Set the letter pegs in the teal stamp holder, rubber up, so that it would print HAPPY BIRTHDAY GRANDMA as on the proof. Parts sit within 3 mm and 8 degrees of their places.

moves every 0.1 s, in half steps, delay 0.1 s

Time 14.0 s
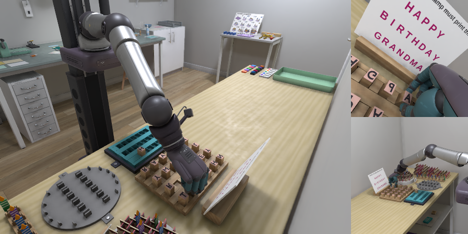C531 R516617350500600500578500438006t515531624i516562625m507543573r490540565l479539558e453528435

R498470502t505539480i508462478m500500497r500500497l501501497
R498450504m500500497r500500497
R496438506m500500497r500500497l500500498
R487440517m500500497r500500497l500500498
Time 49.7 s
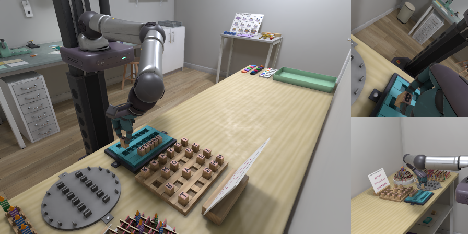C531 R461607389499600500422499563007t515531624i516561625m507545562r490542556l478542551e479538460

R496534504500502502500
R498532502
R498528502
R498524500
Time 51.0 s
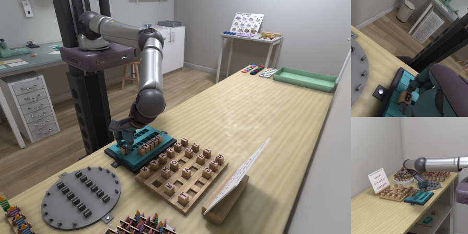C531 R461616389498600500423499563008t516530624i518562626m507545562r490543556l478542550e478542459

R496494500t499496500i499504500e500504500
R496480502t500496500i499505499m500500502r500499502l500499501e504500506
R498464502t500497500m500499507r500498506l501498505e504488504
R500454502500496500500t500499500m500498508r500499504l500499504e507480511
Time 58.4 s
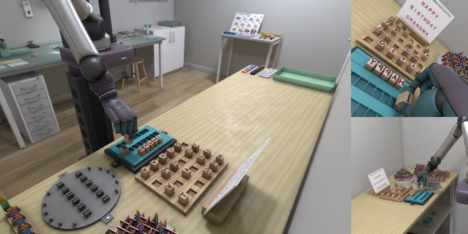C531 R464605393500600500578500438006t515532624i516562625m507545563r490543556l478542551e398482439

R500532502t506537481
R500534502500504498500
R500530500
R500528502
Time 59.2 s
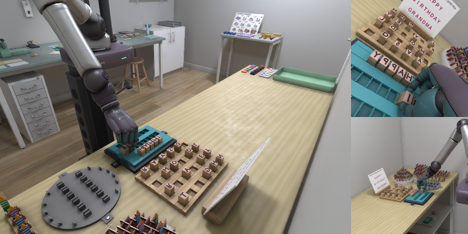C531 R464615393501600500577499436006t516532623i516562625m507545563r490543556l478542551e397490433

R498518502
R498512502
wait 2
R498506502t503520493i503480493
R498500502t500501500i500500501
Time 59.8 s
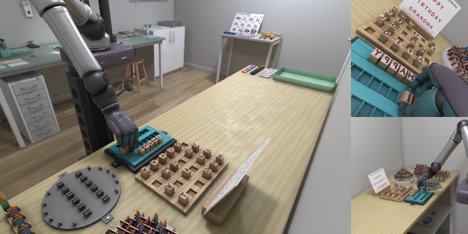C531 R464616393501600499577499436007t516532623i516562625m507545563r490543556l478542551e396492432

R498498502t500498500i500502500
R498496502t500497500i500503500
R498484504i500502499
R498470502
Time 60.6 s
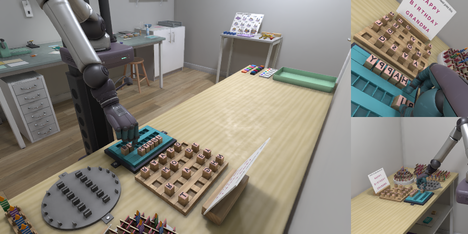C531 R466609390501600500577499436012t516528624i515566625m507545564r490543557l478541552e399486436

R559496432500498500500m500500506r500498507l501498506
R568498421t500500501m500498504r500500504l501499503
R573498415m500499504r500500504l500500503
R575496412m500499503l500500502
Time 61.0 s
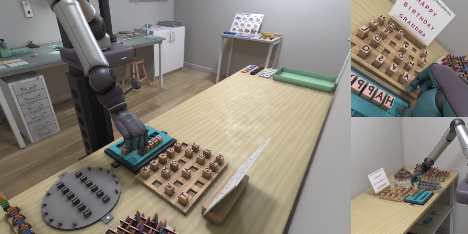C531 R477609377501600500577500437013t516527624i515567626m507543571r490541563l478540557e412490433

R575498412500498500500r500500502
R575498412m499501502r500500502l501500501e591556489
R573498413l501500501e587564491
R571498417498498500500r500499501e583572494
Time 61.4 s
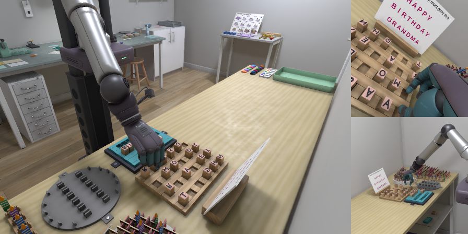C531 R490609361500600501578500437013t516527625i516567626m506543573r490541565l479539559e427500431

R560506430e563578491
R546514445e547576492
R529526466e527564492
R513534483e515552491
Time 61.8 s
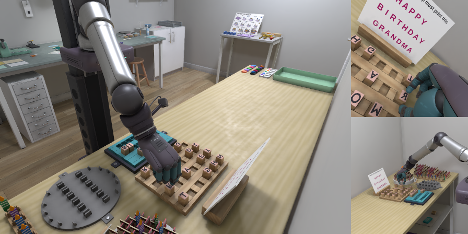C531 R499611350500600501578500438013t516527625i516567626m506543574r490540566l479539559e437513429

R504534494e506538494
R500526500e502526494
R500514502e500516496
hold
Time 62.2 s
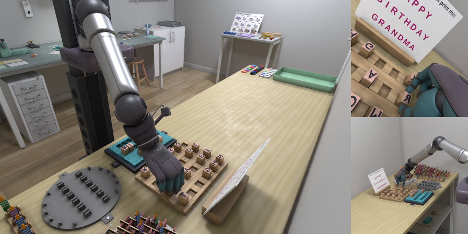C531 R500616350500600501578500438013t516527625i516567626m506543574r490540566l479539559e437517428

R498500502
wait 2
Rt500506500i500494500
hold
Rt499505500i500494500
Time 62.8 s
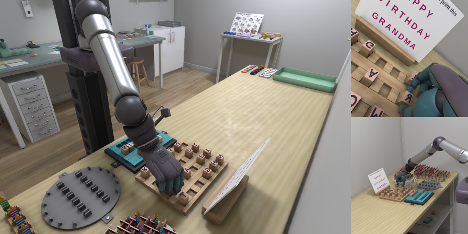C531 R500617350500600500578500438012t516528625i516566626m506543574r490540566l479539559e437518428

Rt500508498i501491498
Rt502523491i504477490m500500498r500500498l500500498
Rt505537482i507464481m500500497r500500497
R500496502t505540479i507462478r500500497l501500497
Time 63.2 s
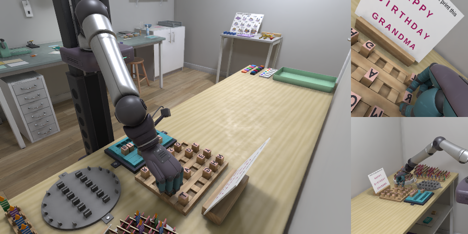C531 R500617350500600500578500438007t515531625i516562626m506544573r490540565l479539559e437518428

R500486502t505540479i507462478m500500497r500500497
R500470502m500500497r500500497l501501498
R498452502t506539480m500500497r500500497l500500498
R496440506i508461478m500500497r500500497l500500498
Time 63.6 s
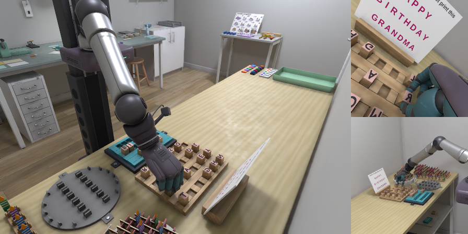C531 R500614350500600500578500438005t515533624i516562625m506544569r490540561l479540555e437515429

R487440517
R475450534m500500497r500501497l500501498
R459470559
R443486582m500500497l500501498
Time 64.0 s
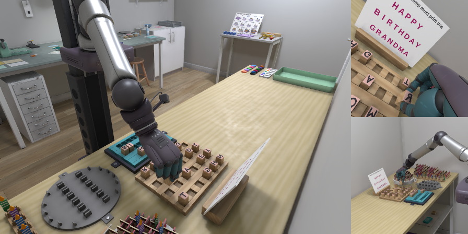C531 R497605353500600500578500438005t515533624i515562625m506544566r490540558l478540553e433503431

R430496599
R423498608m500501498r500501499l500501499
R421498614
R421500616
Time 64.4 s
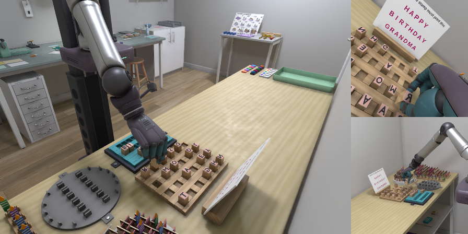C531 R485604370501600500578499438006t515533624i515562625m506545563r490541557l478541551e419489434

R423500614r500502499
R427500607
R437502591
R450504572
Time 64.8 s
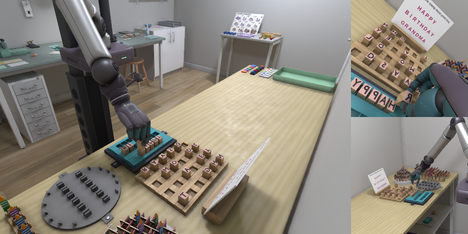C531 R474604387501600500578499438006t515533624i515562625m506545563r490543556l478542551e408483437

R468506546
R484506525
hold
hold
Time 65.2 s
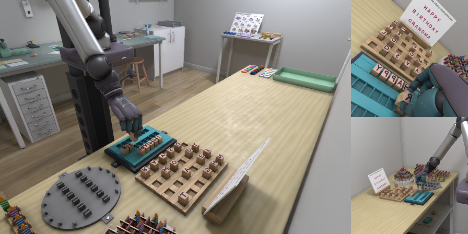C531 R467605396500600500578500438006t515533624i515562625m506545563r490543556l478542551e400482439

hold
R498510502
R498522502
R498532502498500500500
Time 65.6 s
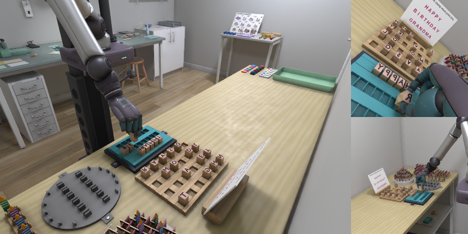C531 R467606397500600500578500438006t515533624i515562625m506545563r490543556l478542551e400482439

R500534502
R500532502
R500528502
R498524502
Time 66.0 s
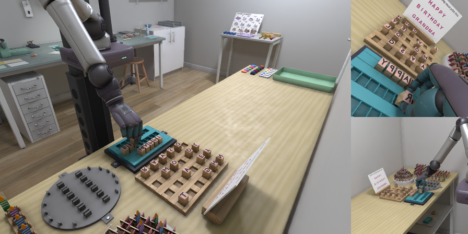C531 R467613397500600499578499438006t515533624i515562625m506545563r490543556l478542551e399488434

R498522502
R498524502
R500524502
R500518502
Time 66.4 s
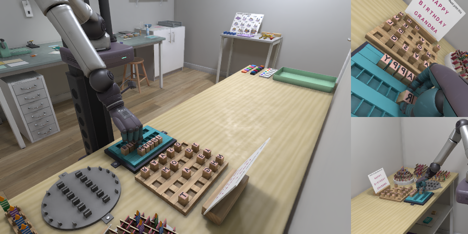C531 R467616397500600499578499438006t515533624i515562625m506545563r490543556l478542551e398491433

hold
hold
R498506502t504531487i506469486
R498500502t501511497i502489497
R498498502t500499500i500501500
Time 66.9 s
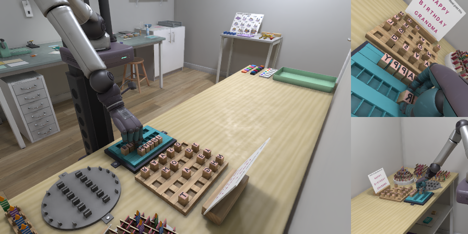C531 R467616397500600499578499438007t516532624i515562626m506545563r490543556l478542551e398491432

R498496504t500497500i500503500
R498484504t500496500i500504500
R498470502t500495500i500505500m500499505r500498504l501498502
R504460494m500499504l500499503
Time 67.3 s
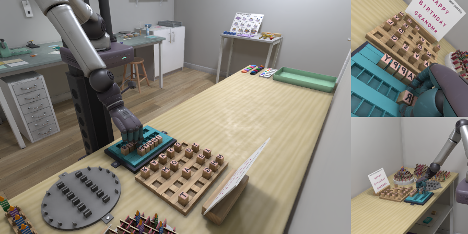C531 R467614397500600499578499438013t516527624i515567626m506544564r490543557l478541552e398489434

R511460485t500499500i499500500m500500506r500498507l501498506
R527472468m500498505r500500504
R542486449i500498500r500500502l500500502
R558496428m500499504r500500502l500500502
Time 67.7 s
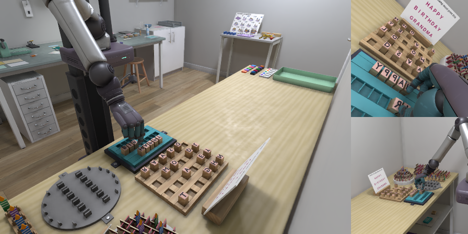C531 R471609392500600499578499438014t516526624i515568626m506542571r490541563l479539557e404486435

R567498415r500499503
R573498407
R576496406m500501501l500500501
R576498406500500500500m500501501e595548491
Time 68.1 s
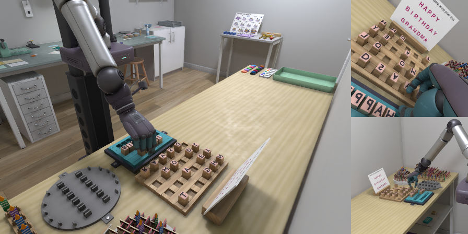C531 R481609378500600500578500438014t516526624i515568626m506542573r490540565l479539559e414490433

R576498406m500501501
R576498406m500501501
R576498406
R571496407
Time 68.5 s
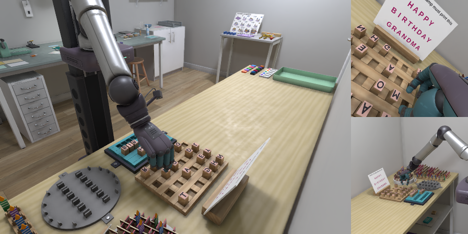C531 R495609361500600501578500438014t516526624i515567626m506543574r490540566l478539559e430499432

R569498411
R558504424
R547514441
R529524464
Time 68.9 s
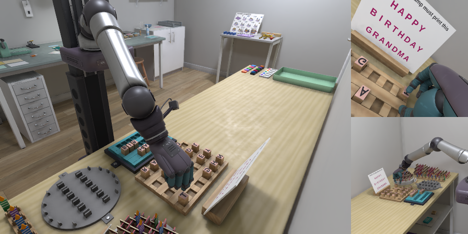C531 R507610345500600501578501438014t516526624i515567626m506543574r490540566l478539559e444523430

R514532481498500500500
R504532494
R500526498
R500514500
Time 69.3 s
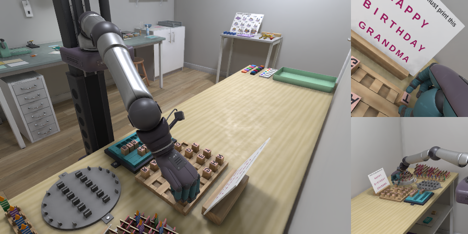C531 R509615342500600500579501438014t516526624i515567626m506543574r490540566l478539559e445533430

R498504502
hold
hold
hold
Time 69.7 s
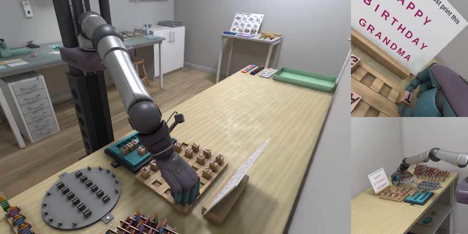C531 R509617342500600500578500438014t516526624i515567626m506543574r490540566l478539559e445536430

Rt499505500i500494500
hold
Rt500505500i501493500
Rt501506498i501491497
Rt503522492i504477491m500500497r500501498l501500498
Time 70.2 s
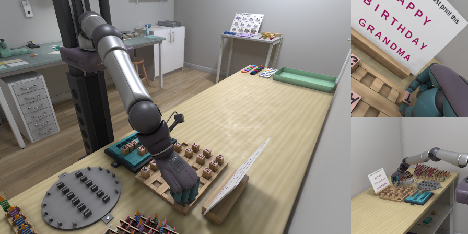C531 R509617342500600500578500438009t515529625i516563626m506544574r490540566l478539559e445535430

Rt505536484i507465482r500500497
R498496502t505540480i508462479m500500497l501500497
R498484502t505540480i507462478m500500497r500500497
R498468502i508462478m500500497r500500497l500500498
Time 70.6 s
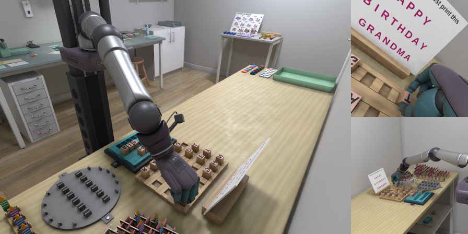C531 R509617342500600500578500438006t515531624i515561625m506544571r491540563l479539557e445535430

R498446504m500500497l500500498
R498434504500502500500m500500497r499500497l500501498
R495436510500510500500
R493448515500518500500m500500497r500501497l500501498
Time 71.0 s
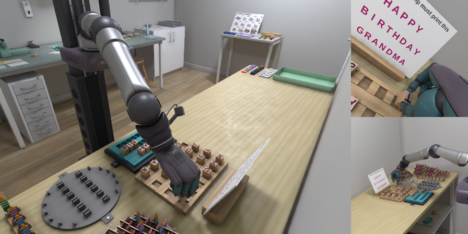C531 R509608342500600500578500437006t515532624i516561625m507544567r490540559l479540554e445525430

R486468525500532500500
R479484534500546500500m500500497r500501498l500501498
R472496546500564502500
R466498554500576502500
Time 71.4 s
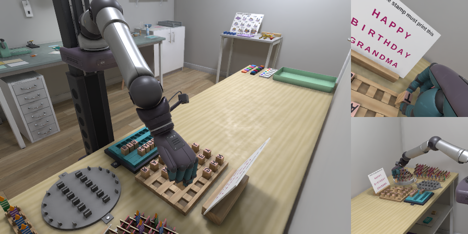C531 R507603345500600500567500425006t515532624i516561625m507544564r490541557l478541552e447513434

R461498559500586502500m500501499r500502499
R459496561500592500500
R457494561498596500500
R459494561498598502500
